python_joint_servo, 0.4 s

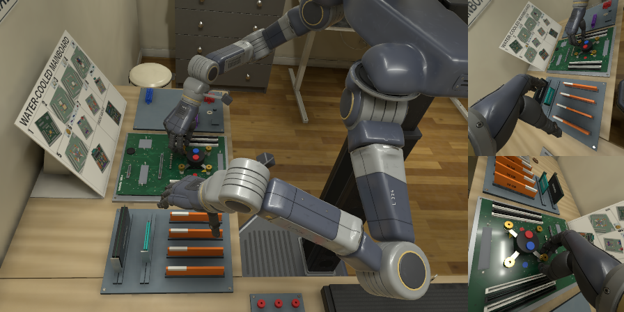R joints 46 44 -89 98 48 -60 -7, 449 -43 40, 0 -2 -100, 57 82 -1, 18, tips 15 31 124, 25 64 126, 6 63 125, -10 42 57, -22 41 52. L joints 86 62 -73 107 86 -81 -30, 413 309 192, 0 0 -100, -71 70 0, 96, tips 15 12 123, 21 -106 124, 4 -106 125, -13 -107 122, -28 -104 102. Torso joints 608. Base. Camera 424 746 825, -12 -69 -72, -99 6 10
right.servo_j([0.802, 0.767, -1.556, 1.703, 0.840, -1.048, -0.126])
right.gripper.move(0.018)
right.move_thumb(0.015, 0.031, 0.124)
right.move_index(0.025, 0.064, 0.126)
right.move_middle(0.006, 0.063, 0.125)
right.move_ring(-0.010, 0.042, 0.057)
right.move_little(-0.022, 0.041, 0.052)
left.servo_j([1.508, 1.083, -1.267, 1.876, 1.496, -1.419, -0.530])
left.gripper.move(0.096)
left.move_thumb(0.015, 0.012, 0.123)
left.move_index(0.021, -0.106, 0.124)
left.move_middle(0.004, -0.106, 0.125)
left.move_ring(-0.013, -0.107, 0.122)
left.move_little(-0.028, -0.104, 0.102)
torso.move(0.608)
base.move(0.000, 0.000, 0.000)

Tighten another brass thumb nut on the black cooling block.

right.servo_j([0.769, 0.856, -1.537, 1.604, 1.155, -1.034, -0.508])
right.gripper.move(0.019)
right.move_thumb(0.015, 0.030, 0.125)
right.move_index(0.024, 0.064, 0.126)
right.move_middle(0.006, 0.064, 0.125)
right.move_ring(-0.010, 0.041, 0.063)
right.move_little(-0.021, 0.039, 0.057)
left.servo_j([1.509, 1.083, -1.266, 1.878, 1.496, -1.420, -0.530])
